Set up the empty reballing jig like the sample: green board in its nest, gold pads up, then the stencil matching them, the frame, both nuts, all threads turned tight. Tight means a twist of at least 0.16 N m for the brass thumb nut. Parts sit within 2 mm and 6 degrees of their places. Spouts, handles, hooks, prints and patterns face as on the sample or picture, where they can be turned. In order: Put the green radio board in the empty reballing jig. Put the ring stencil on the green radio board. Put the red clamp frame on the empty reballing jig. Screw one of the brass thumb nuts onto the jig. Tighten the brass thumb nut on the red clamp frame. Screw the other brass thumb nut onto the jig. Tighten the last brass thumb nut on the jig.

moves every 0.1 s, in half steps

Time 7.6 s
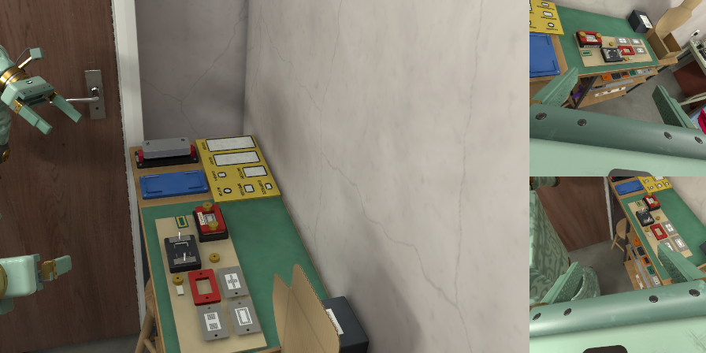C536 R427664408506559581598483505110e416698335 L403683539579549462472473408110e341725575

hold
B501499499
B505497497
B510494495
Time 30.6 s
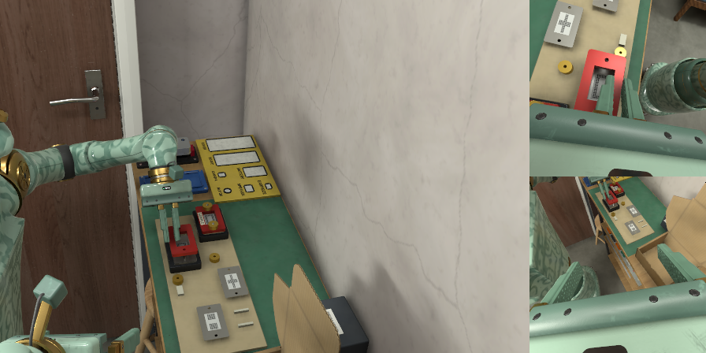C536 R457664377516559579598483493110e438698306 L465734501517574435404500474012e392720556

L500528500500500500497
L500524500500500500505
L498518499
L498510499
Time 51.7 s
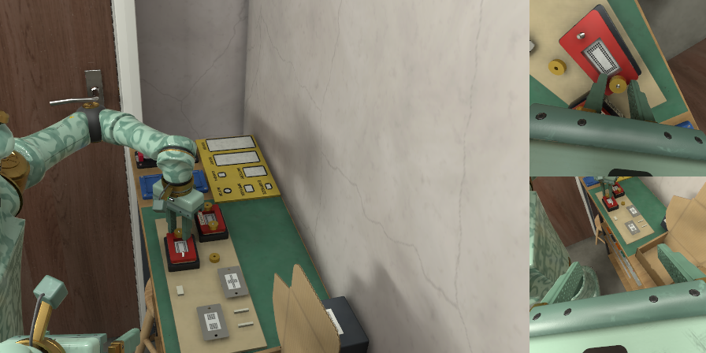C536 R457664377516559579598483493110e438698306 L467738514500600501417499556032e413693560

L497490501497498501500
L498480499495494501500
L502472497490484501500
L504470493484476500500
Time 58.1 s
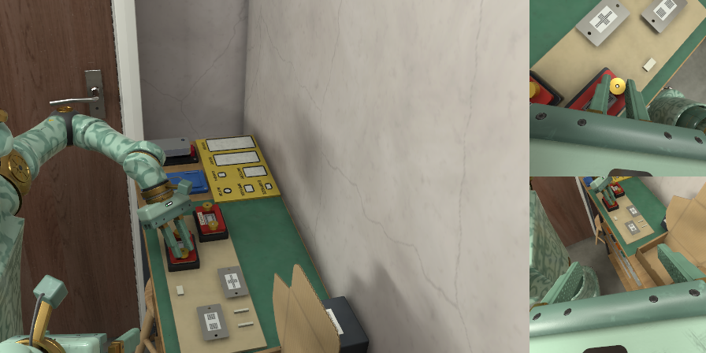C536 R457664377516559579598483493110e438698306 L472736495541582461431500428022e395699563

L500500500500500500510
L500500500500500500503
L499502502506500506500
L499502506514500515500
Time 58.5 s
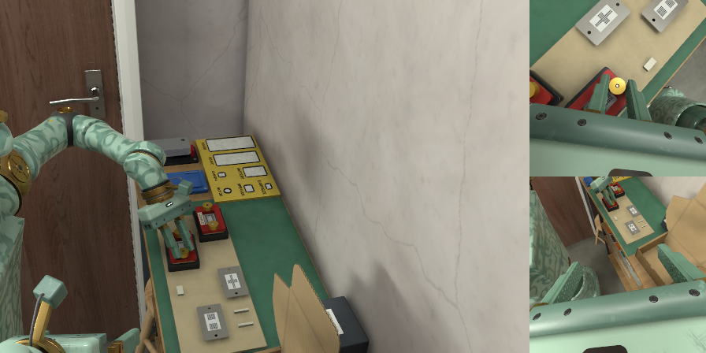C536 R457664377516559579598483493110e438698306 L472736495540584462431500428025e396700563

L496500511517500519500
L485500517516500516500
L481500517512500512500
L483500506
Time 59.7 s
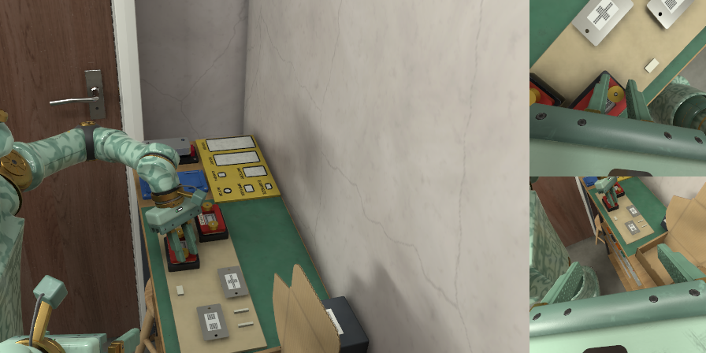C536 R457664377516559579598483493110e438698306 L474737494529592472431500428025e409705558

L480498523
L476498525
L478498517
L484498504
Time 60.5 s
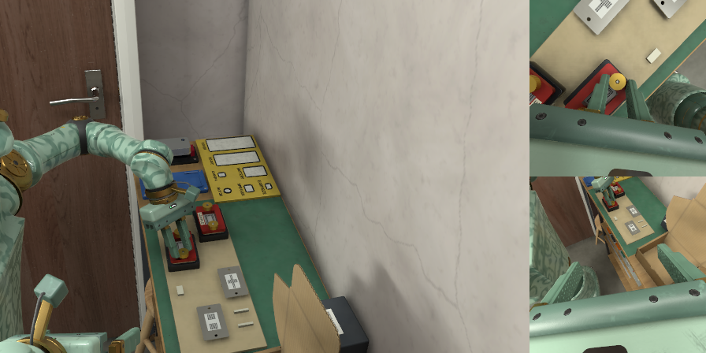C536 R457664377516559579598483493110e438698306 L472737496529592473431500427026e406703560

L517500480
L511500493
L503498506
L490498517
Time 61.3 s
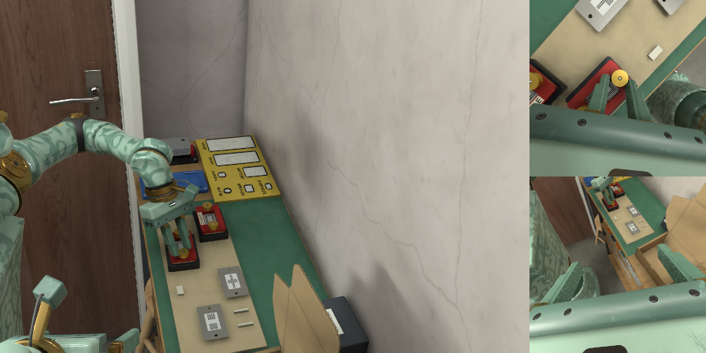C536 R457664377516559579598483493110e438698306 L470736498529591472431500428025e402701561

L493500491
L510500483
L518500473
L522500471
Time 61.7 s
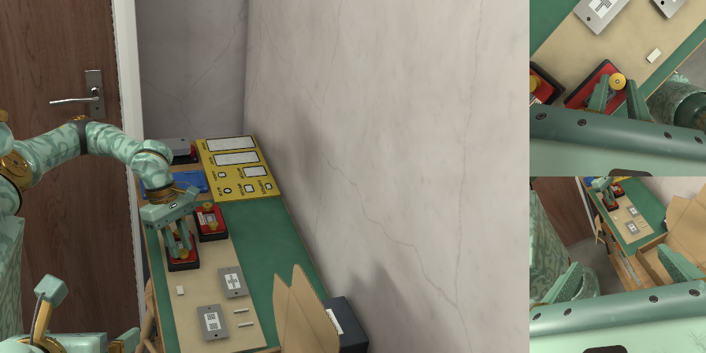C536 R457664377516559579598483493110e438698306 L472737496529592473431500427026e406703560

L517500480
L513500494
L503500506
L490498517
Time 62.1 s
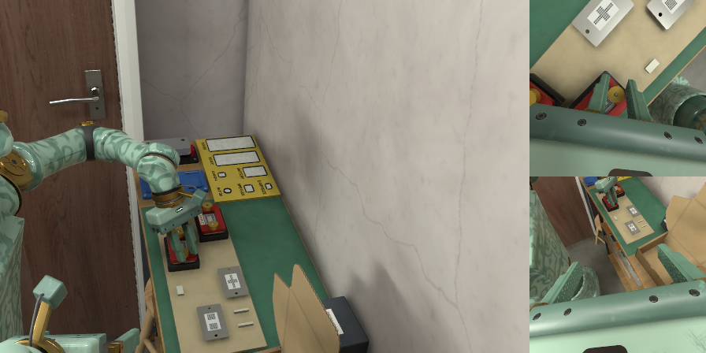C536 R457664377516559579598483493110e438698306 L474737494529592472431500428025e409705558

L477498523
L476498525
L478498517
L484498504
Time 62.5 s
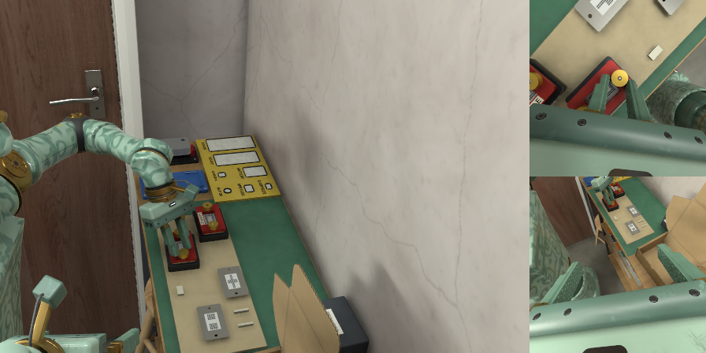C536 R457664377516559579598483493110e438698306 L470737498529591472431500428025e402701561

L493500491
L510500483
L520500474
L522498471
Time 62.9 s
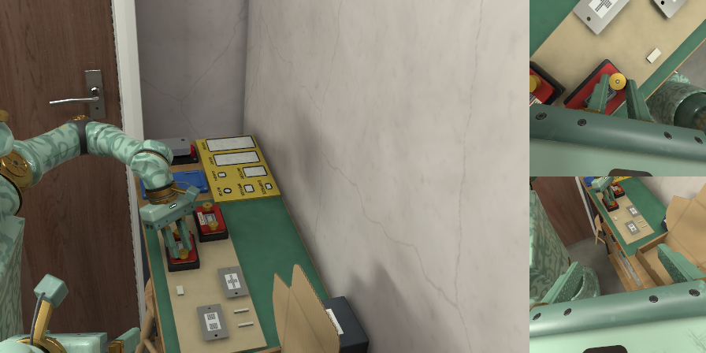C536 R457664377516559579598483493110e438698306 L471737496529592472431500427025e406703560

L517498480
L511498493
L503498506
L490500517
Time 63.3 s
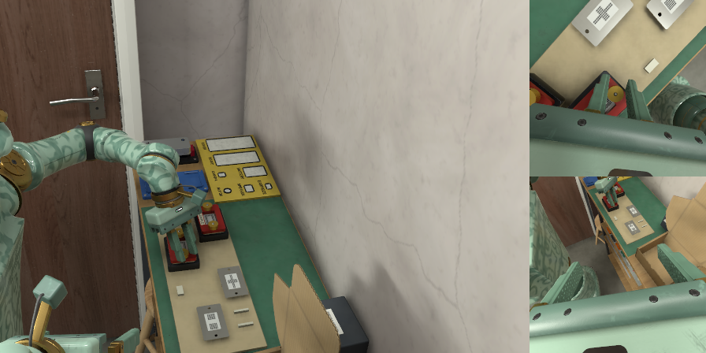C536 R457664377516559579598483493110e438698306 L474736493529592472431500428025e409705558

L480500523
L475500527
L477498519
L484498504
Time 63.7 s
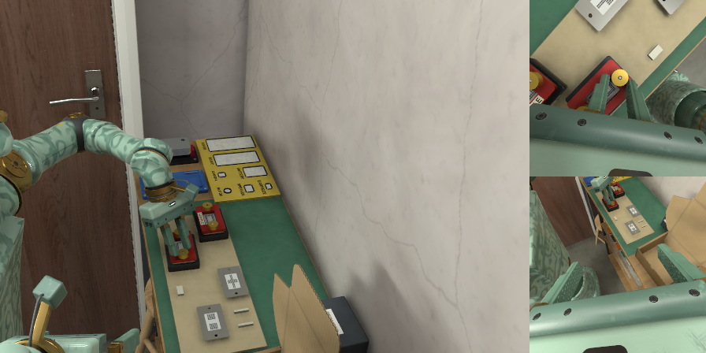C536 R457664377516559579598483493110e438698306 L470736498529591472431500428025e402701562

L494500490
L511500481
L520500474502500504500
L521504473505500508500
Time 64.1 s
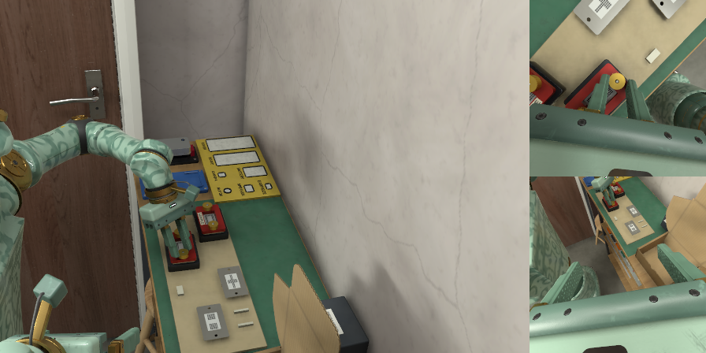C536 R457664377516559579598483493110e438698306 L472736496529592473431500427026e406703560

L518504478511502513500
L511504493517502519500
L500504507521502524500
L487502518522500525500
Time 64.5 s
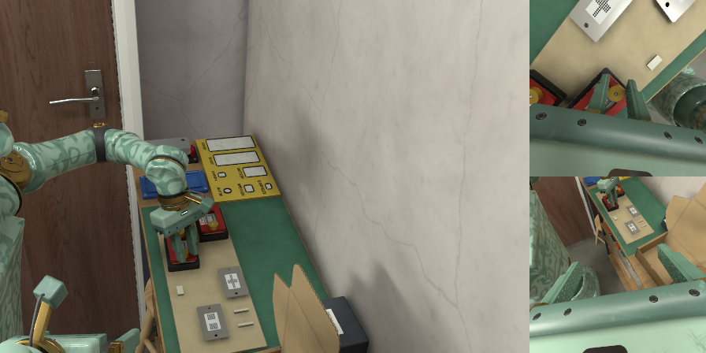C536 R457664377516559579598483493110e438698306 L474737494517597484431500428025e418703555

L478500522522500525500
L474500524523500523500
L479498520518500517500
L489498510508500510500
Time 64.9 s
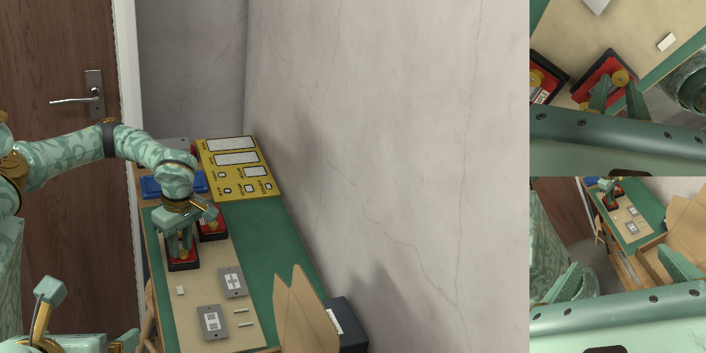C536 R457664377516559579598483493110e438698306 L470737499501600499431500428025e424698553

hold
hold
L496502495
L493502491
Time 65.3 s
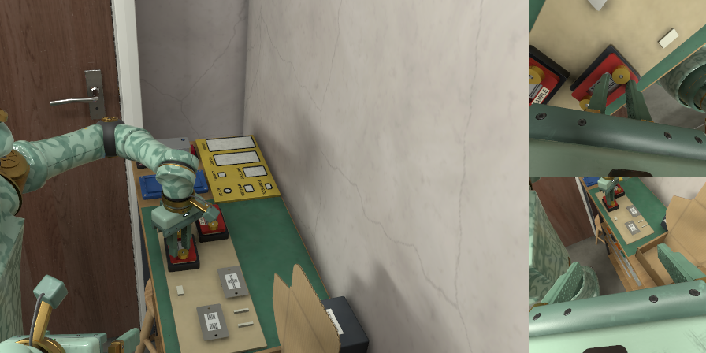C536 R457664377516559579598483493110e438698306 L469737499499600500431500428025e424698553

L504502486
L515500479
L521500473
L520500474
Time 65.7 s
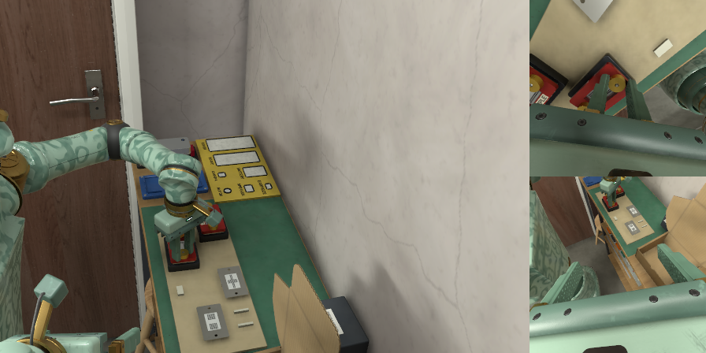C536 R457664377516559579598483493110e438698306 L471738496500600501431500428026e428699550

L516500489e518492490
L508500502
L496498514
L483498520
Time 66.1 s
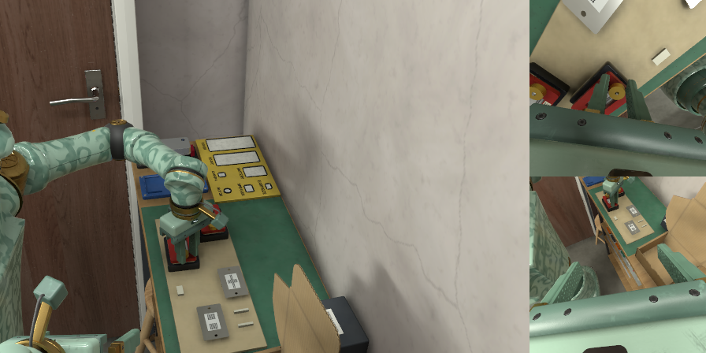C536 R457664377516559579598483493110e438698306 L474738495499600500431499428026e429697550

L478498526
L477498523
L481498512
L489498498
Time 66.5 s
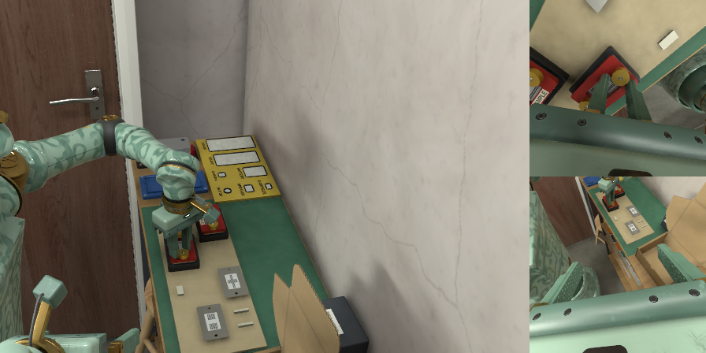C536 R457664377516559579598483493110e438698306 L469738499499600500431500428025e424697553

L502498485
L515498479
L521498473
L522498474
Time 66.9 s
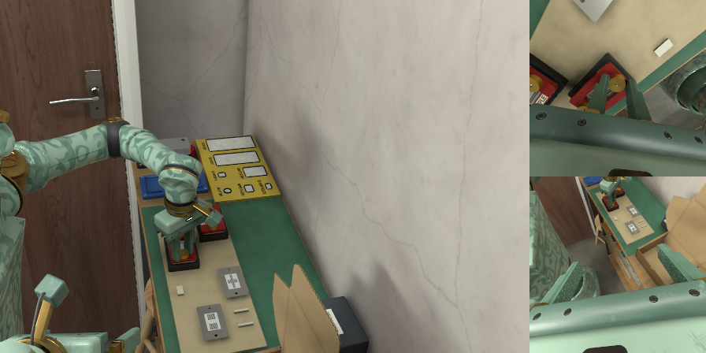C536 R457664377516559579598483493110e438698306 L472738496500600500431500428026e428697551

L515498486
L508498502
L496498514
L485500521
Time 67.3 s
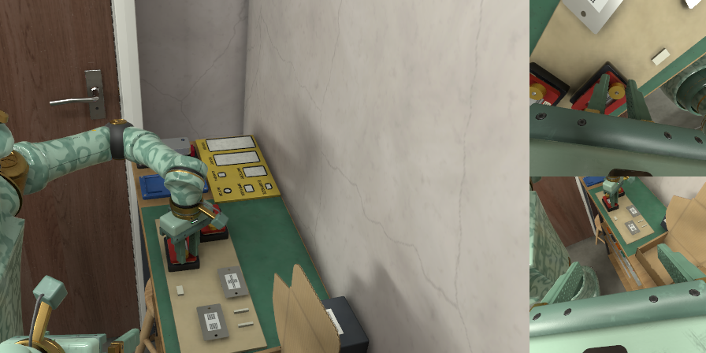C536 R457664377516559579598483493110e438698306 L474738495499600500431499428026e429697550

L478500526
L476498525
L481498512
L489498498
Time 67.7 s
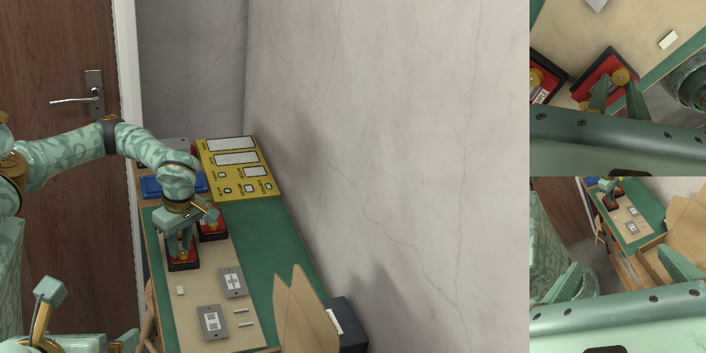C536 R457664377516559579598483493110e438698306 L470738499499600500431499428025e424697553

L501500487
L515500479
L523500472
L523500472
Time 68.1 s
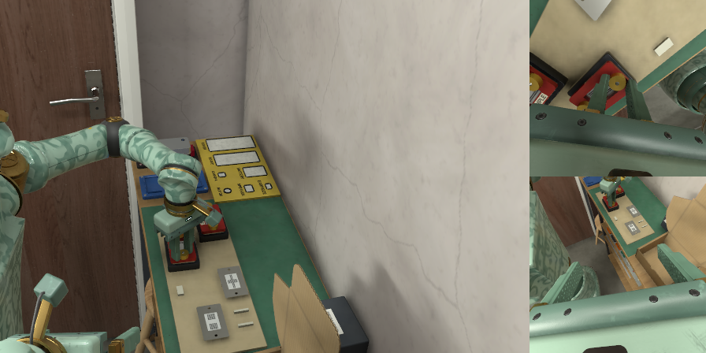C536 R457664377516559579598483493110e438698306 L472738496499600501431500427025e428697551

L518500485
L512498500
L496498514
L482498522
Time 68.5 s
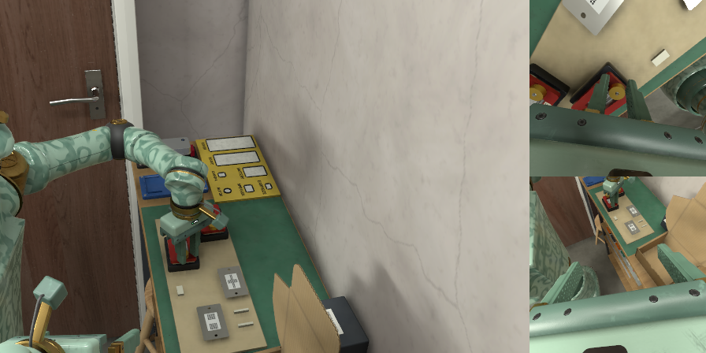C536 R457664377516559579598483493110e438698306 L474738495499600500431500428025e430697550

L475500527
L475498527500498500500
L478500513502486501500
L485500498502474501500
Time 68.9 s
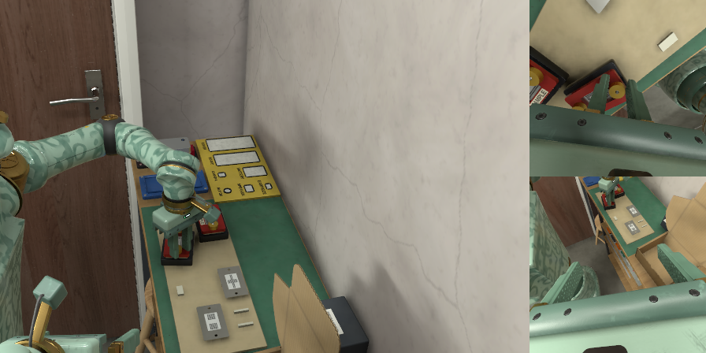C536 R457664377516559579598483493110e438698306 L469738498499600500434499425025e424697553

L502498485502468501500
L515498479500466500500
L526498476500468500500
L529498482500468500500
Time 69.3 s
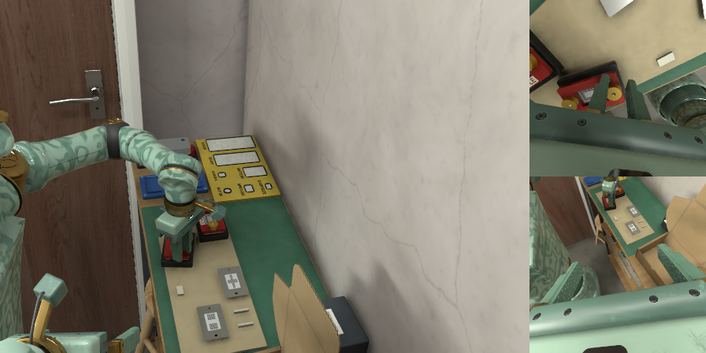C536 R457664377516559579598483493110e438698306 L472738496499600500454500411025e428698550

L522500499500468500500
L509500512500466500500
L489500514501466498500
L476498509501468498500
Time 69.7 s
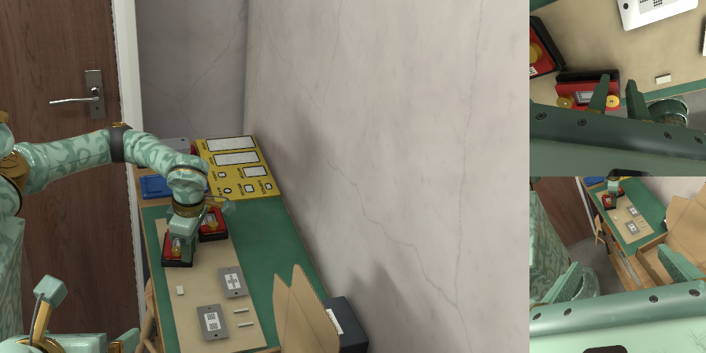C536 R457664377516559579598483493110e438698306 L475738496499600500474500403025e429699550

L480496502500468500500e487494511
L492494498500470500500e497486505
L495494497500482500500e501490503
L493494496
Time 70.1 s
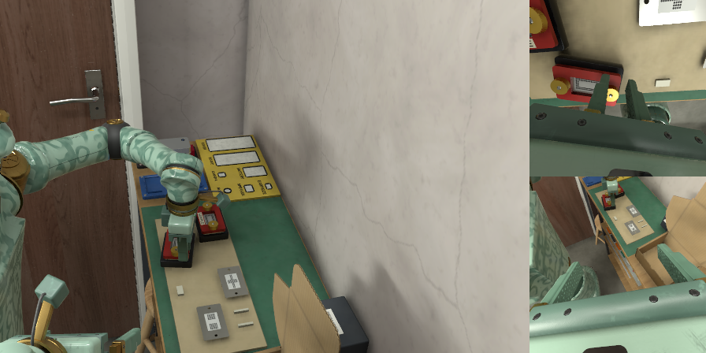C536 R457664377516559579598483493110e438698306 L472738497500600501497501400025e427698551

L495496497499498502500
L497496498499500502500
L494496499
L479494504
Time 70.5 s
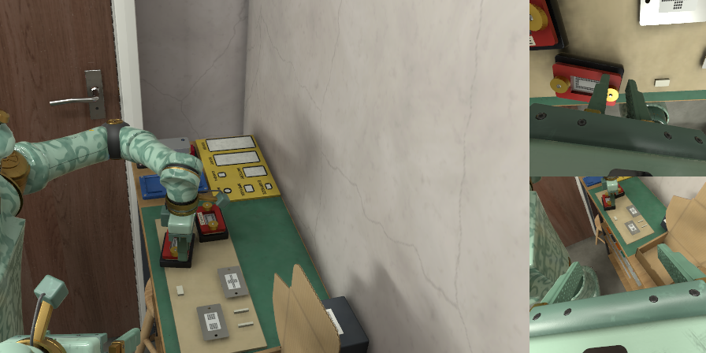C536 R457664377516559579598483493110e438698306 L472738497500600500497500400025e427698551

L466492510
L472494511
hold
hold
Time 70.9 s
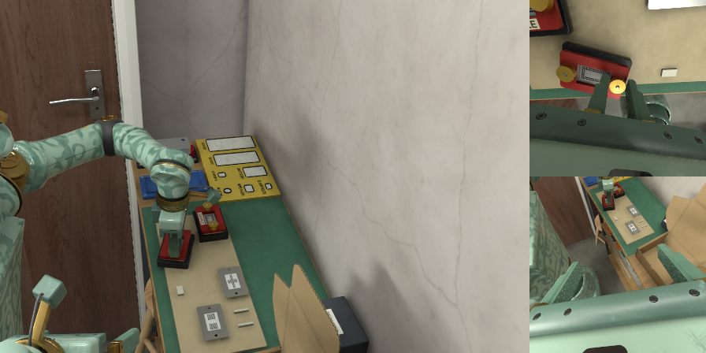C536 R457664377516559579598483493110e438698306 L467737498500600500497500400025e424698553

hold
L498500499500500500495
hold
hold
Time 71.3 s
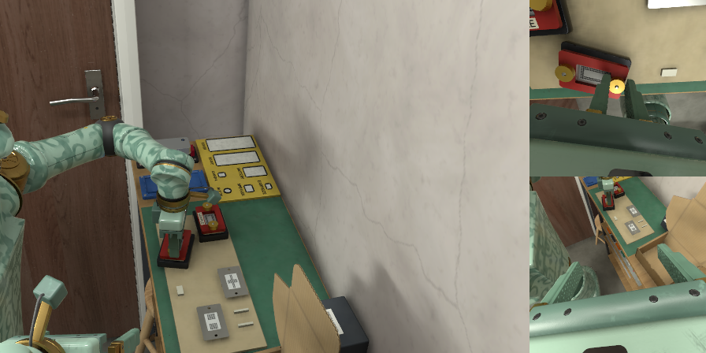C536 R457664377516559579598483493110e438698306 L467737498500600500497500400022e424698553

L499498502
L499498502500504500500
L500500500500516500500
L500502500500534500500
